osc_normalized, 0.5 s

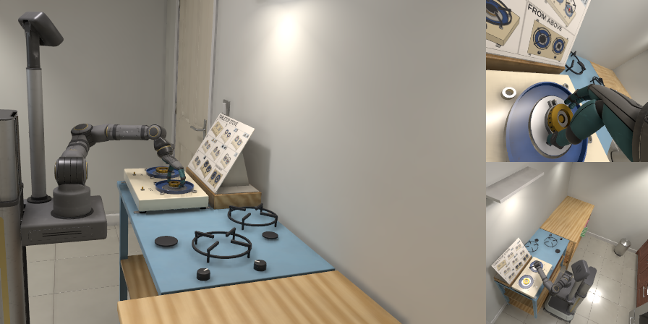R 449 13 85, -1 -1 -100, 51 -86 1, 60, tips 12 3 105, 17 75 106, 4 75 106. Base. Camera 52 -1647 605, 37 90 -24, 93 -36 7

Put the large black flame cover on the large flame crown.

[-0.014, -0.192, 0.309, -0.002, -0.001, 0.059, -0.64, 0.006, -0.020, 0.000, 0.000, 0.019, 0.000, 0.000, 0.020, 0.000, 0.000, 0.000, 0.000]
